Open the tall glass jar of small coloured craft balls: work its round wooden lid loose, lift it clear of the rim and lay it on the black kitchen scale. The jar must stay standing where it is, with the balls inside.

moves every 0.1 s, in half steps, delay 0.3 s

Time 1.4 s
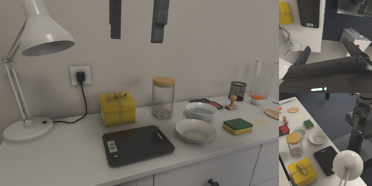C520 R496502334494600499566503425110e586439285

hold
R507502512504492498500
R517506534512480497500
R527510558516472497500
R536514574516470497500
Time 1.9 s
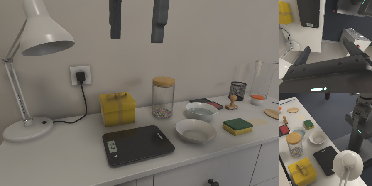C520 R497502335495600500568503427110e586439285

R544518586515470495500
R546518591517470495500
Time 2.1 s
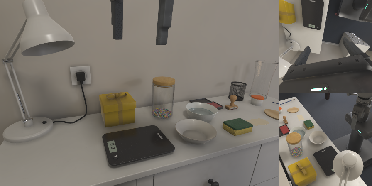C520 R499503340496600505575507434110e587439285

R548520597517470495500
R548520597518470497500
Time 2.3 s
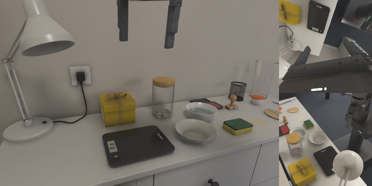C520 R505506352496599512584510446110e588439286

R547520598518470497500
R546520596517470495500
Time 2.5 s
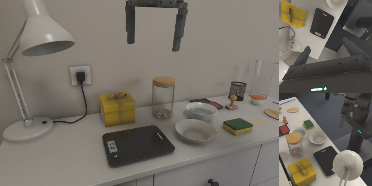C520 R510508362496598518589511456110e588439287

R544522596517470495500
R545524598516470497500
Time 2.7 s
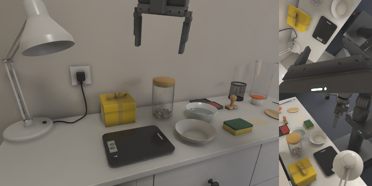C520 R514510370495597522593512465110e588439288

R542526597516470497500
R540530596518470497500
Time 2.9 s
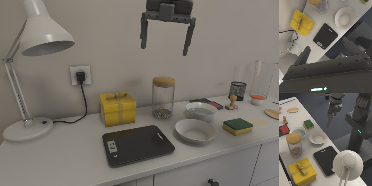C520 R519512380495596528596512476110e588439290

R534536594517470495500
R530538594517470495500
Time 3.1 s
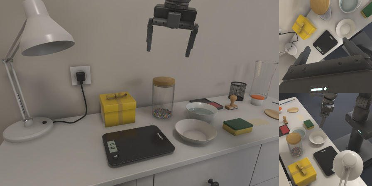C520 R525516394492594534599512491110e587440293

R523544593518470497500
R518550588518470497500
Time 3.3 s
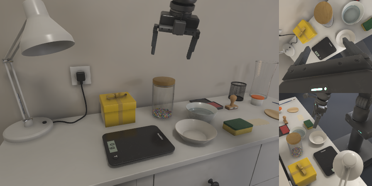C520 R528519401490592538599511500110e586441297

R508552575518470497500
R498550562516470497500
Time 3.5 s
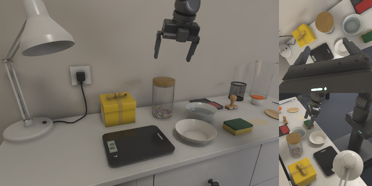C520 R530523411487590542599509512110e584443303

R493542544516470497500
R489534531518470497500
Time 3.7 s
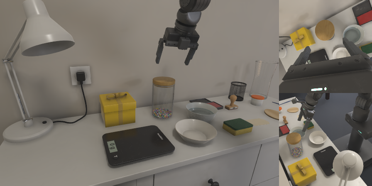C520 R531529420483587546597506523110e583445308

R492520517514478496500
R496508506
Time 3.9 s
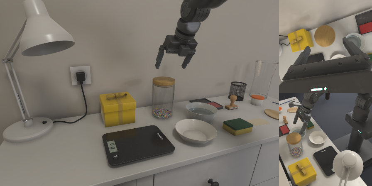C520 R531534425479585549594504534110e583446313

R498500501
hold
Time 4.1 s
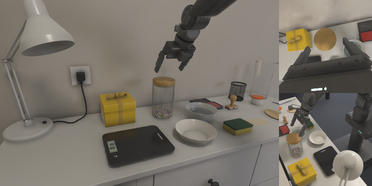C520 R530537427476582552590500543110e584447315

hold
R495510504
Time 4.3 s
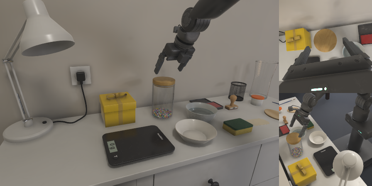C520 R530537427476582552590500543110e584447315

R488528512
R485542520
R484542522
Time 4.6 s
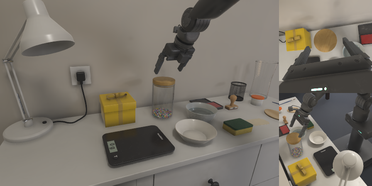C520 R530537428476582552590500543110e583448316

R488534518
R493524514
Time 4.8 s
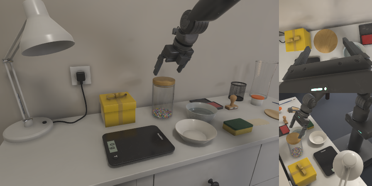C520 R528541429476582552590500543110e581449319

R496512511
hold
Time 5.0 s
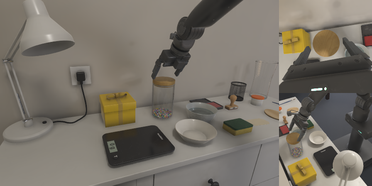C520 R526545432476582552590500543110e580451322

R500500500
R502500499500498500460
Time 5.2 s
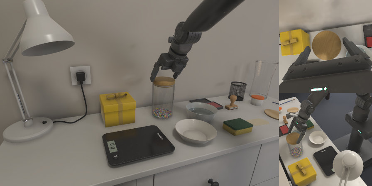C520 R526547433476582552590500543110e579452324

R500500500500498500460
R500500500501500502460
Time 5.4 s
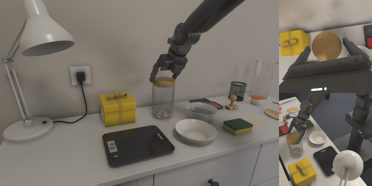C520 R526547433476582552590500543110e579453324

R499500498500500500460
R500500500500500500460
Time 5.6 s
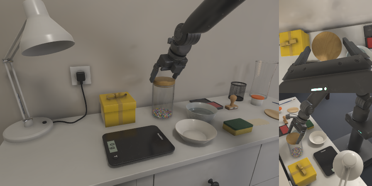C520 R526548433475582552590500544110e579453324

R500500500500500500490
R500500500500500500490
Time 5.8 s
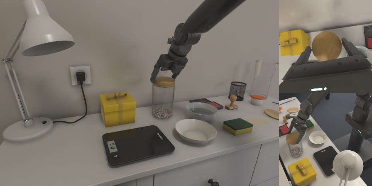C520 R526548433475582552590500544099e580452324

R499498498500500500490
R499496498
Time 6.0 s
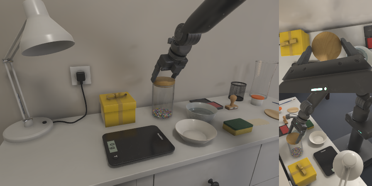C520 R526548433475582552590500544098e580452324

R500492500
R500490500
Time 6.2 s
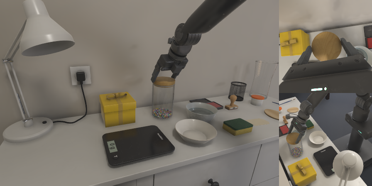C520 R526548433475582552590500544098e580452324

R500482500
R500474500
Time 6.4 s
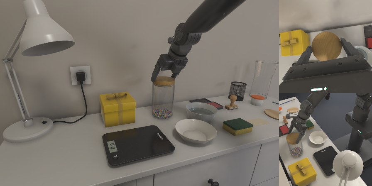C520 R526547433475582552590500544098e580452324

R500470500
R500468500
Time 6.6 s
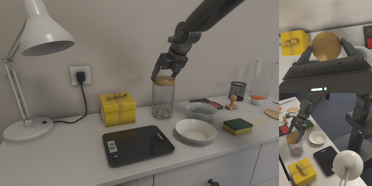C520 R526545433475582552590500544098e580452323

R500476500
R500488500
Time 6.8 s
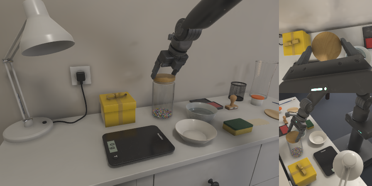C520 R526542433475582552590500544098e581451322

hold
hold
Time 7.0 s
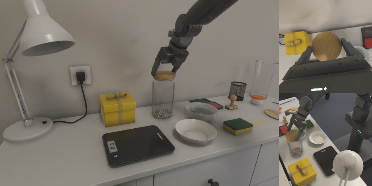C520 R526539433475582552590500544098e581451321

R499500498
R492498482500496500500
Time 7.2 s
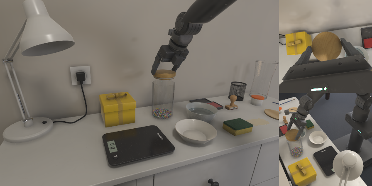C520 R526539433475582552590500544098e581451321

R483498460500492500500
R470496437500490500500
R462498418500488500500
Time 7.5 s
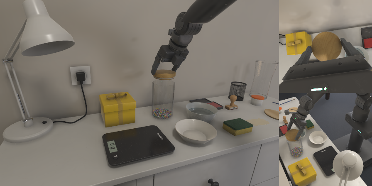C520 R525539432474582551589500545098e581450320

R457498405500488500500
R456504399500488500500
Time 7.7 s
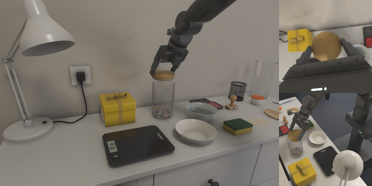C520 R521539423472582550587500549098e582448317

R455512397500488500500
R456524399497490499500
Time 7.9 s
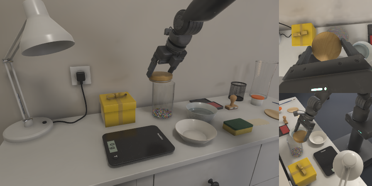C520 R517539415470582549586500552098e582446311

R457540405497490499500
R459556411500488500500
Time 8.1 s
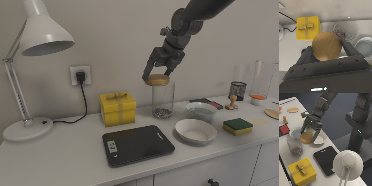C520 R513540404468582548583500555098e583444305

R467574423500488500500
R473586438500490500500
